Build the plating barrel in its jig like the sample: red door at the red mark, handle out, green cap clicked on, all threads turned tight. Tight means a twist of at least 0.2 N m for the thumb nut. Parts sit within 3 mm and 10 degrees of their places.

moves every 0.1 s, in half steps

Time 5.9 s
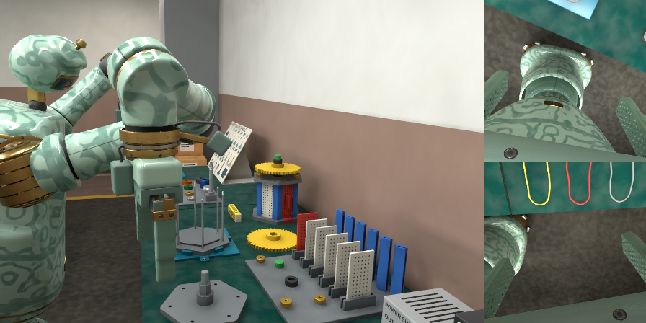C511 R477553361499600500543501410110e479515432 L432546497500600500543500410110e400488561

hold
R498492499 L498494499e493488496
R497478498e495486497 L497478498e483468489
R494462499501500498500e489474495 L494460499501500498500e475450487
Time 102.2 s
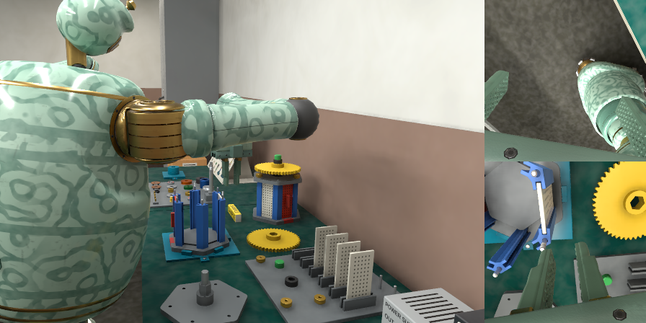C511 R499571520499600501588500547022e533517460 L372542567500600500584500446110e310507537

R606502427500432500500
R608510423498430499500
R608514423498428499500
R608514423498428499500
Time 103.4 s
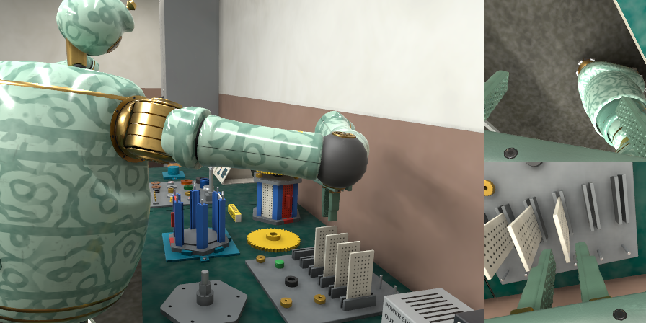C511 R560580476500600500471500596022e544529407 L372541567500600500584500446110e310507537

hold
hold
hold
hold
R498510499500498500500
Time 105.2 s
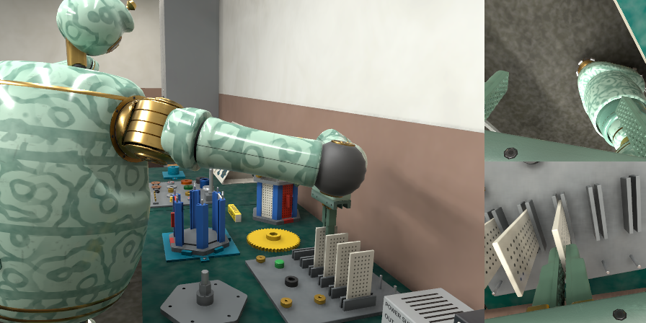C511 R559590476502600500470501595004e544532406 L372541567500600500584500446110e310507537

hold
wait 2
R500488500
R500476500
R498458499
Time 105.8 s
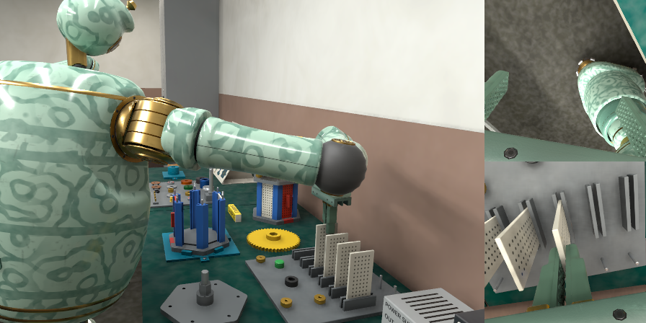C511 R559588476502600500470501595004e544532406 L372541567500600500584500446110e310507537

R498438499
R498420499
R500410500
R497408501
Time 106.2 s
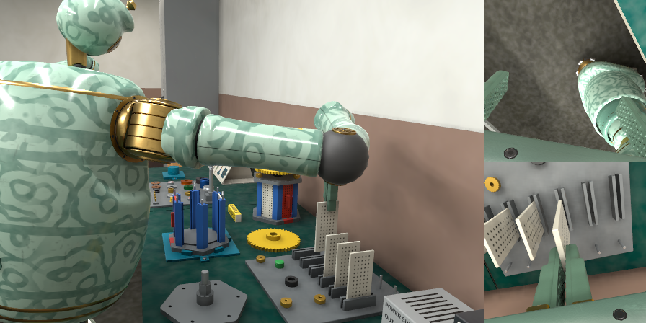C511 R559571476502600500470500595004e544526406 L372541567500600500584500446110e310507537

R491412506
R475422518500504500500
R457436532500508500500
R435454549499514502500
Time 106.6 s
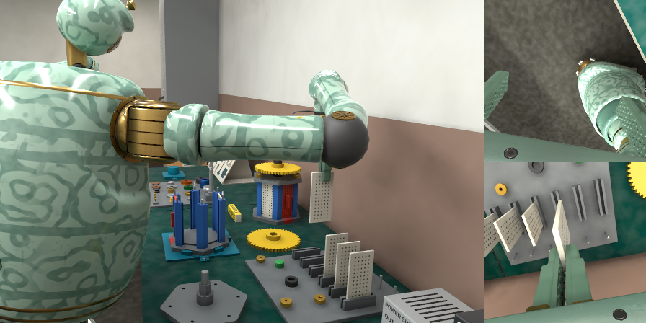C511 R554555480501600501473500596004e545520412 L372541567500600500584500446110e310507537

R417468562499516502500
R406476572500518500500
R399480576502520501500
R399482576502522501500
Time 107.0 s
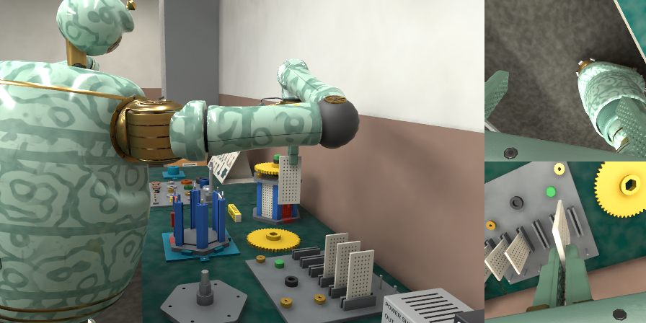C511 R534549496501600500487500599004e545514428 L372541567500600500584500446110e310507537

R399482576502520501500
R396482577501520503500
R396484577501522503500
R398486578502522501500
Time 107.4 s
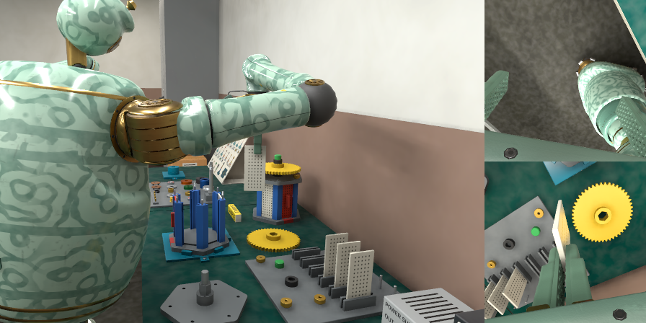C511 R512545513500600500503500600004e538507449 L372541567500600500584500446110e310507537

R398490578502520501500
R396494577502520501500e435486594
R399496576502520501500
R406502572502518501500
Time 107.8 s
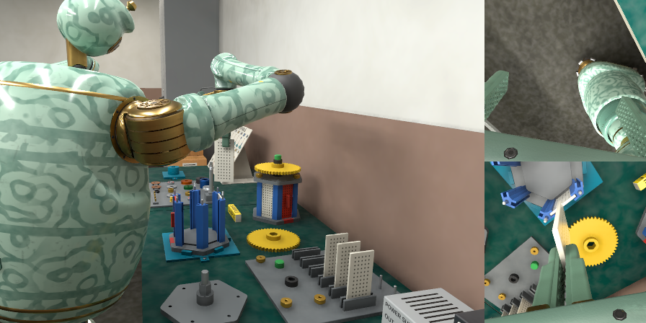C511 R489544531500600499518501598004e523502470 L372542567500600500584500446110e310507537

R420506561503516502500
R449514537503510502500
R479520515502504501500
R495516504
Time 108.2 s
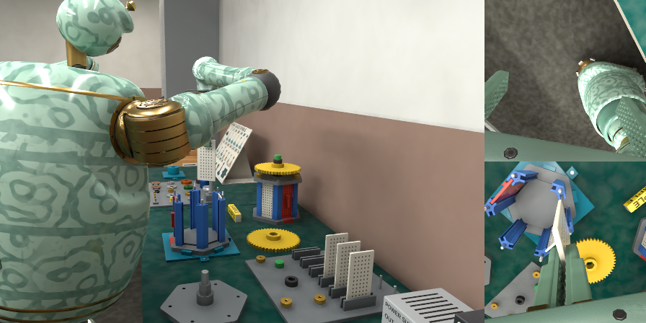C511 R478547540500600500526500597004e514502479 L372542567500600500584500446110e310507537

hold
hold
hold
R501506498
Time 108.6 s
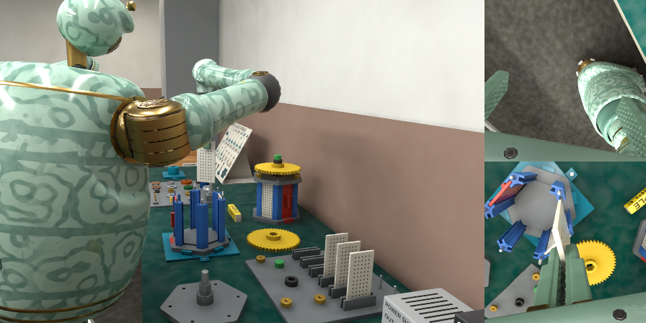C511 R477547540500600500526500597004e514503479 L372541567500600500584500446110e310507537

R502516501501502498500
R500520500
R498522499
R500526500
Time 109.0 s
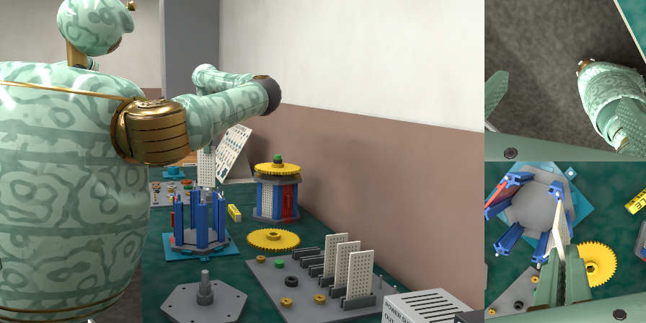C511 R477552540500600500527500596004e514506479 L372542567500600500584500446110e310507537

R501530498
R501538498
R500550500
R500562500
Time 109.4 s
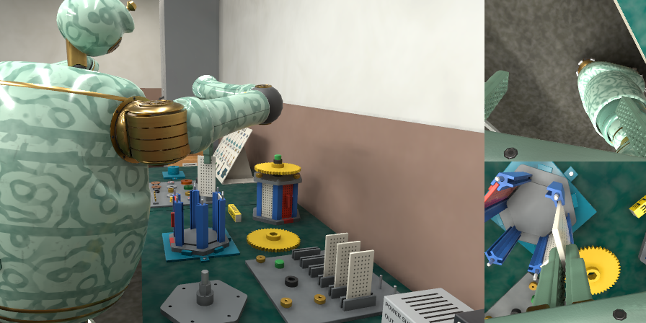C511 R478561540500600500527500596004e515512480 L372541567500600500584500446110e310507537

R499570497
R499572497
R501572498
R500566500
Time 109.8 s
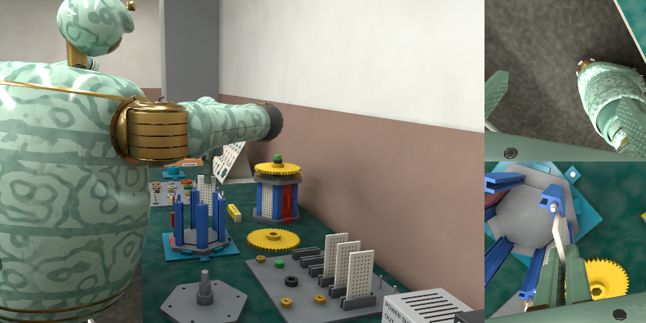C511 R478577540501600500527500596004e516522480 L372541567500600500584500446110e310507537

R500558500
R499542497
R499524497
R501510498
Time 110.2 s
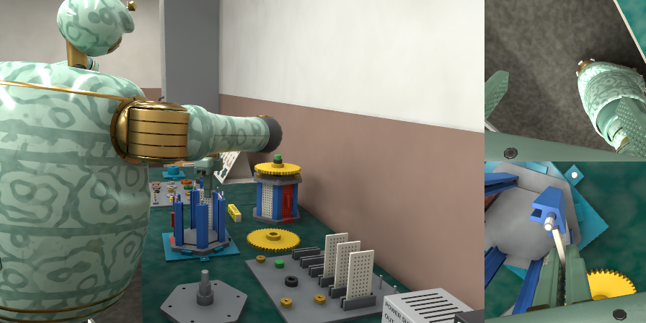C511 R478587540501600500527500596004e515529479 L372541567500600500584500446110e310507537

R500502500
hold
hold
R499500497500500500513
hold
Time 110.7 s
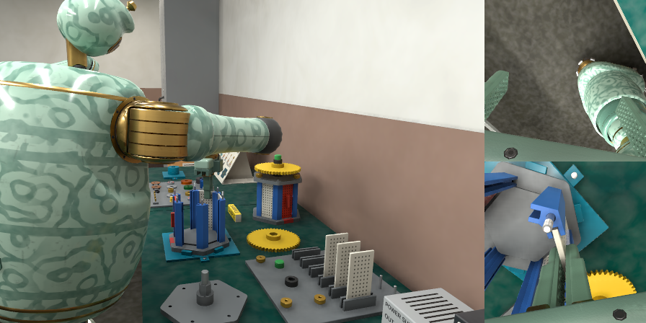C511 R478587540501600500527500596008e515529479 L372542567500600500584500446110e310507537

hold
R500498500
R500496500
R500488500
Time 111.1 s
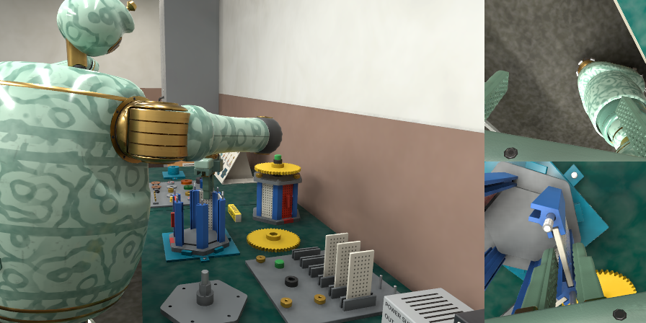C511 R478587540501600500527500596017e515529479 L372542567500600500584500446110e310507537

R500476500
R502454497
R507436493
R524438480500496500500
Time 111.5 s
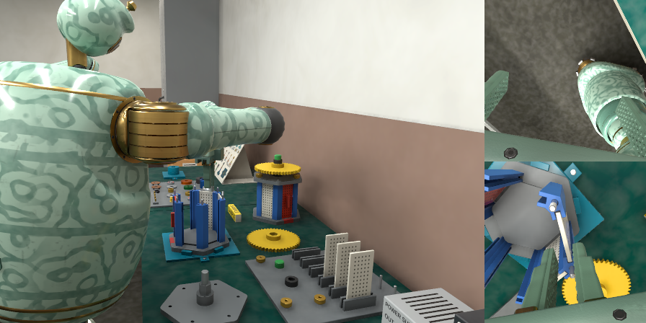C511 R479576539501600500527499596017e517523479 L372542567500600500584500446110e310507537

R544450464500492500505
R566470442500486500500
R587486424500484500500
R596498416498482499500
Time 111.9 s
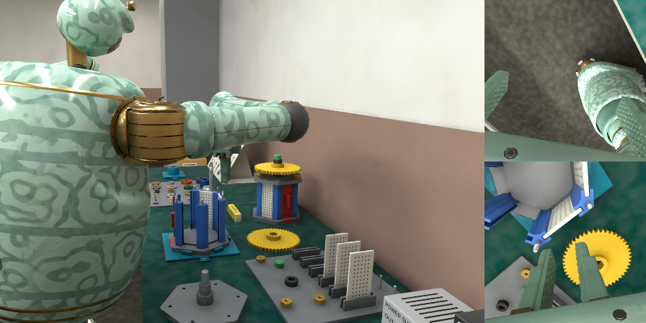C511 R492570528501600502518498598022e529519466 L372542567500600500584500446110e310508537

R599504413497480501500e565520399
R599508413497480501500e556524391
R601510412498480499500
R600510411498480499500
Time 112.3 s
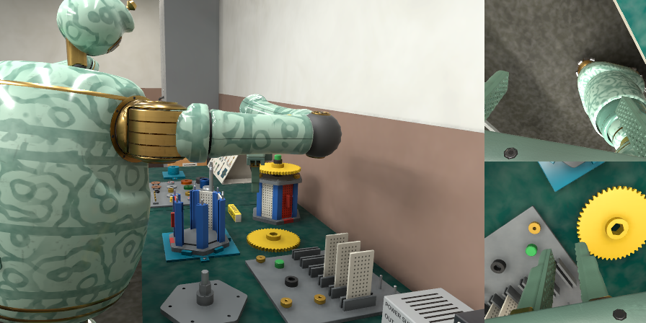C511 R516572506501600501501499600022e542523442 L372541567500600500584500446110e310507537

R600512411498480499500
R600514414498480499500
R600514411498480499500
R599512413500482500500
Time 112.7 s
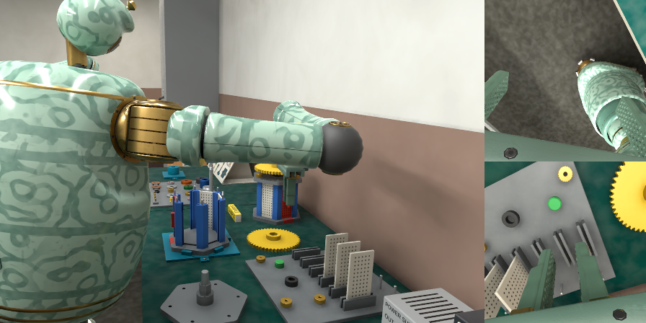C511 R538575487501600501486499599022e545526418 L372541567500600500584500446110e310507537

R599512413500482500500
R599512413498480499500
R594512417498480499500
R574518433498486499500
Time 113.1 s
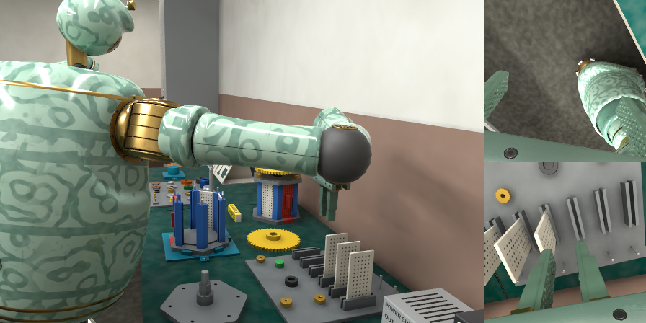C511 R559577468501600501472499596022e543525399 L372541567500600500584500446110e310507537

R548522457500492500500
R523514479500496500500
R506504494499498497500
hold
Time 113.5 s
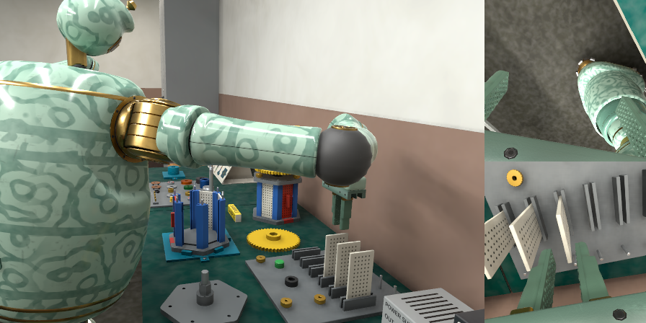C511 R563580464501600501469500595022e542525395 L372541567500600500584500446110e310507537

hold
hold
R500498500
R500504500
R500516500499502502500
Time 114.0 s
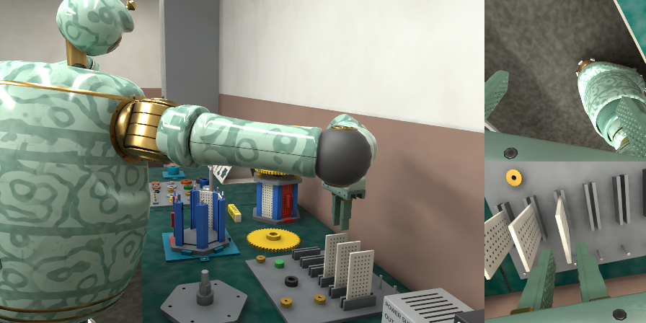C511 R563581464501600501470500595022e542525395 L372541567500600500584500446110e310507537

R500528500
R500532500
R500532500
R499530497
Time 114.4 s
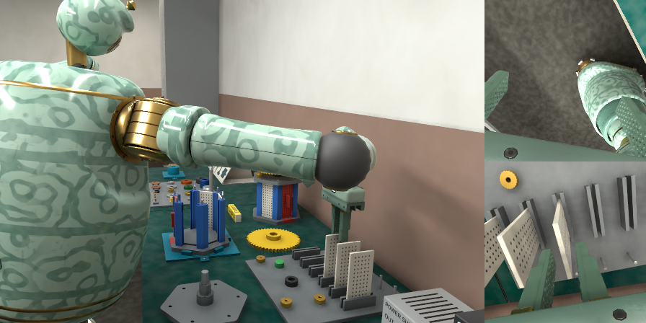C511 R563588464501600500470500595022e542527396 L372541567500600500584500446110e310507537

R499520497
R500508500
hold
hold
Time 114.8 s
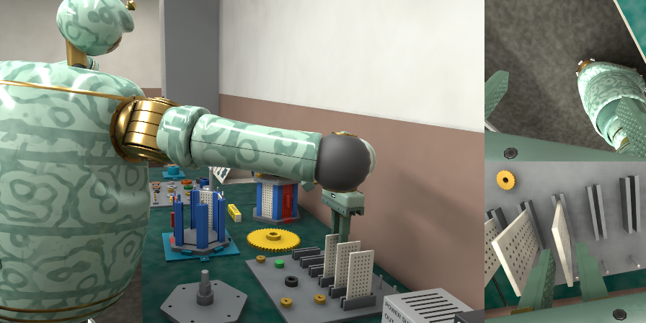C511 R563590464501600500470500595022e542528396 L372541567500600500584500446110e310507537

R498498499500500500478
hold
hold
hold
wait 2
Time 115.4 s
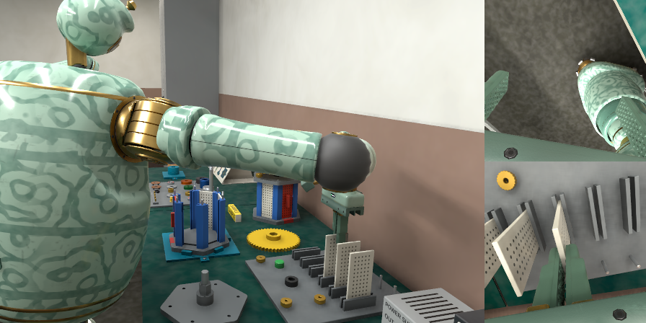C511 R563590464501600500470500595004e542527396 L372541567500600500584500446110e310507537

R501488498
R500474500
R500454500
R500434500
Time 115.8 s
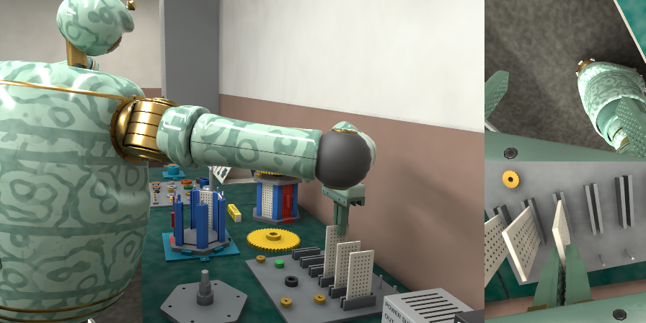C511 R563582464501600500470500595004e542526395 L372541567500600500584500446110e310507537

R498416499
R497408501
R495406504
R488410509499498502500
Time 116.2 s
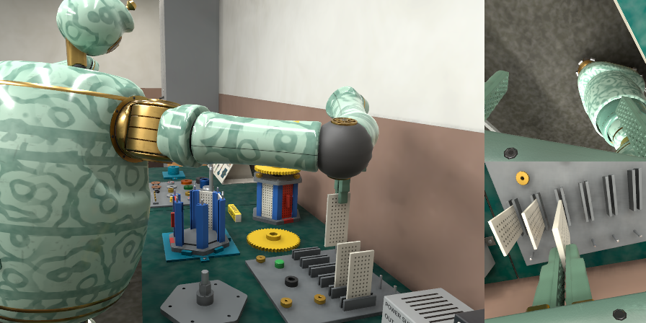C511 R562563465501600501470499595004e542522396 L372541567500600500584500446110e310507537

R469424521499496502500
R447438536499492502500
R424456554500490500500
R405472566500488500500
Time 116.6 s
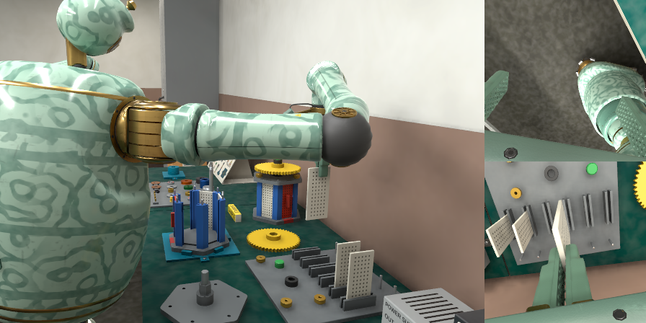C511 R549551474500600501464499593004e544519404 L372541567500600500584500446110e310507537

R395480571499486502500
R393482575501486503500e504476585
R390484575502484501500
R389482577502484501500
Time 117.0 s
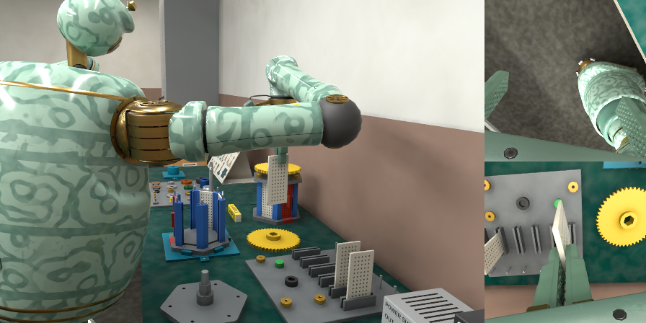C511 R526547491500600501454499589004e545514423 L372541567500600500584500446110e310507537

R389482577502486501500
R389484577500486500500
R387486576501486503500
R386490578501484503500
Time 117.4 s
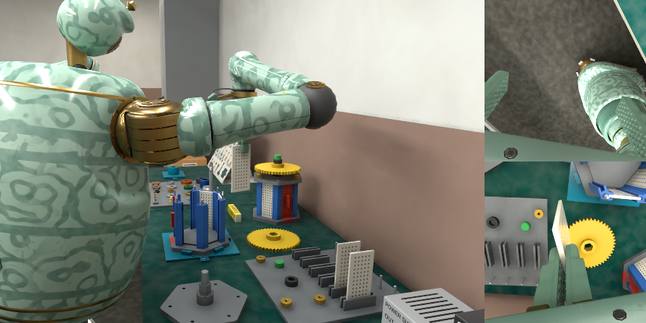C511 R501544508499600500444499583004e539509447 L372541567500600500584500446110e310507537

R388492579502484501500e441492611
R389494577502486501500e432500606
R387498576502486501500e423498598
R390500575502486501500e417500590
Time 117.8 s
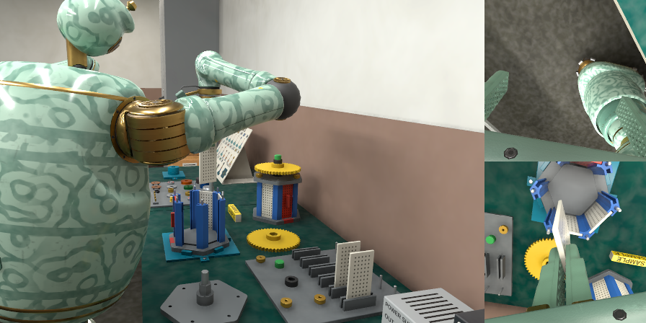C511 R477543526499600499435500576004e524507470 L372541567500600500584500446110e310507537

R398502571503486502500
R410508562503488502500
R443516540502492501500
R475520518502496501500
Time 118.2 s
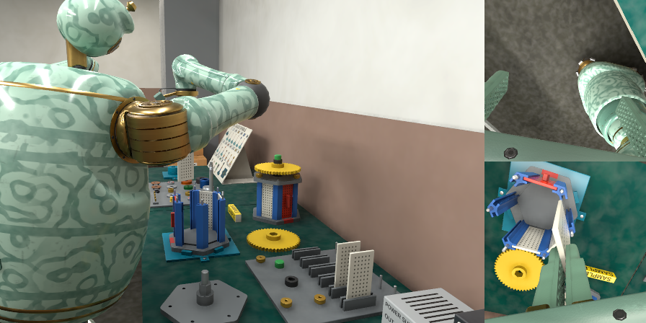C511 R462545536499600499430500571004e508508484 L372542567500600500584500446110e310508537

R494514506
hold
R498500499
hold
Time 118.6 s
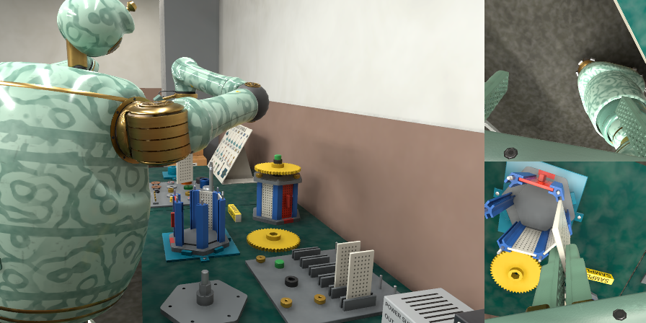C511 R461547537499600500430499571004e507510485 L372542567500600500584500446110e310508537

R501500498
R501508498501500498500
R499516497
R497520498
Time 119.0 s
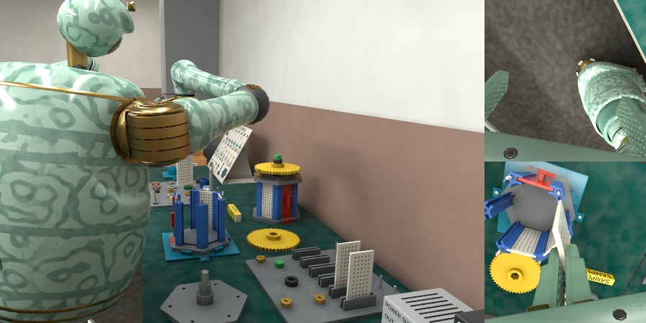C511 R461549537499600501430499571004e508511485 L372542567500600500584500446110e310508537

R499524497
R499526497
R500526500
R500536500
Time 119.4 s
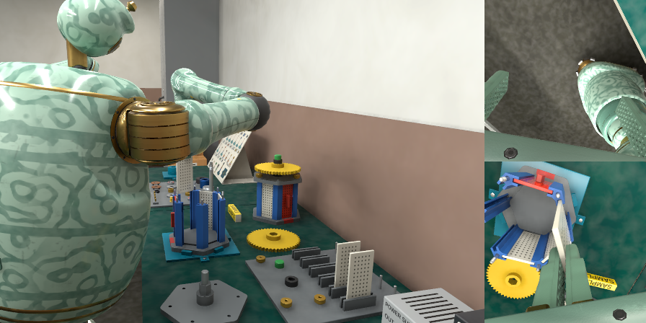C511 R461555537499600501430499571004e508515485 L372541567500600500584500446110e310508537

R500548500
R501560498
R499570497
R499576497e498564496
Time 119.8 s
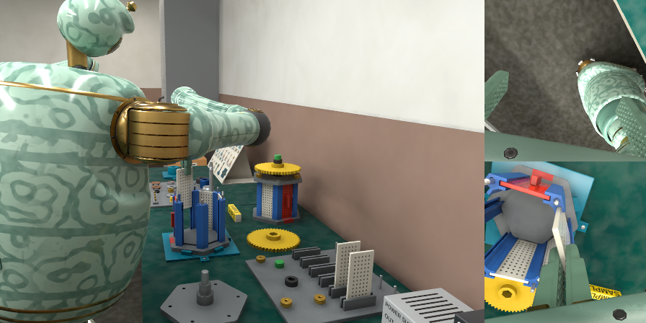C511 R461570537500600500430500571004e509525485 L372541567500600500584500446110e310508537

R500576500e494564494
R500570500e493556493
R499562497501500498500e496548491
R499546497
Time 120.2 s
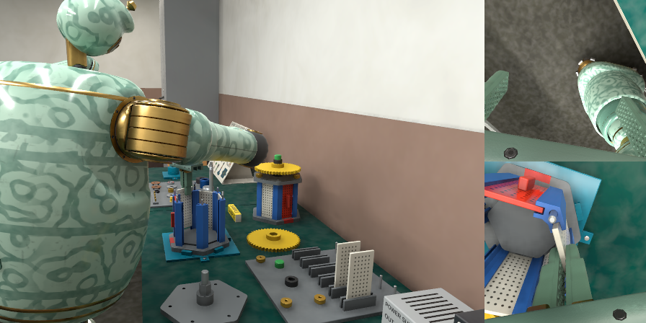C511 R461585537501600500430500571004e507538483 L372542567500600500584500446110e310507537

R500528500
hold
R499502497
hold
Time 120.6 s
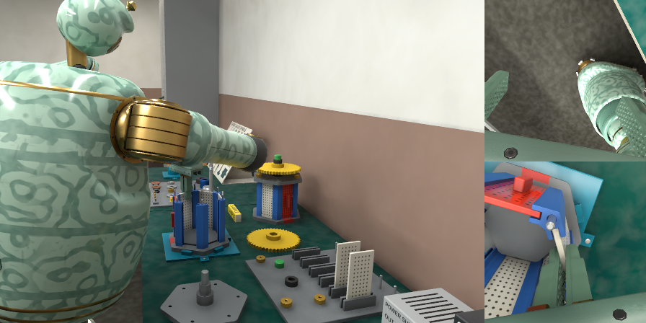C511 R461588537501600500430500571004e507540483 L372541567500600500584500446110e310507537

hold
R500500500500500500513
hold
hold
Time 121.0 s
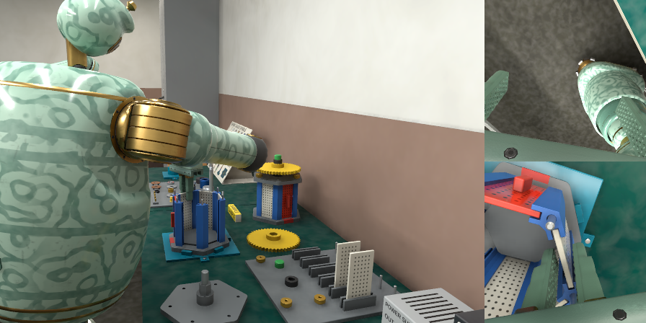C511 R461588537501600500430500571017e507540482 L372542567500600500584500446110e310507537

hold
R499496497
R499488497
R501474498
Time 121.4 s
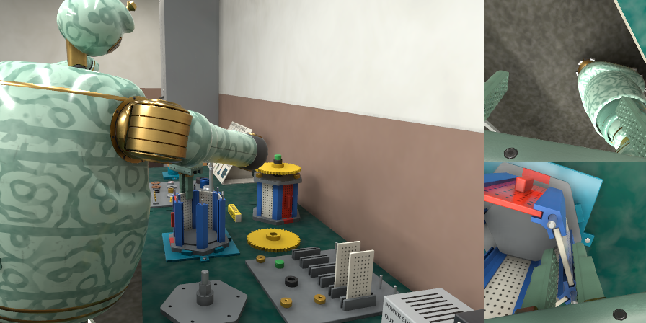C511 R461586537501600501430500571017e507540483 L372542567500600500584500446110e310507537

R504452498
R510434492500502500505
R527438475500504500500
R552452457500506500500
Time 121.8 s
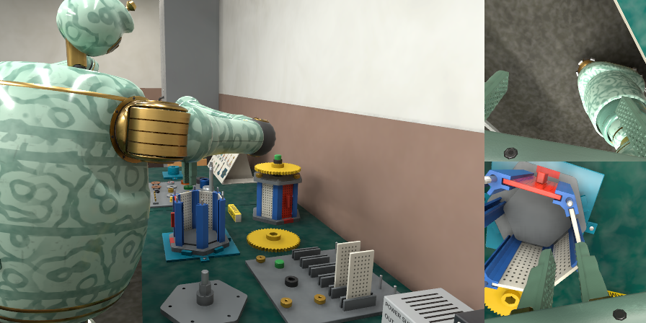C511 R466573533501600501431499573022e512530482 L372542567500600500584500446110e310507537

R580472439500510500500
R598488424498512499500e584496420
R605498417497514501500
R606502415497514501500
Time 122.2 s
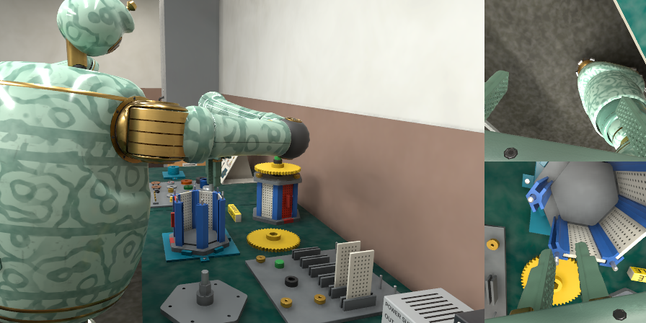C511 R487571517500600502438499579022e529528465 L372542567500600500584500446110e310508537

R607504414497514501500
R609506415498514499500
R608508416498514499500
R606508415497514501500
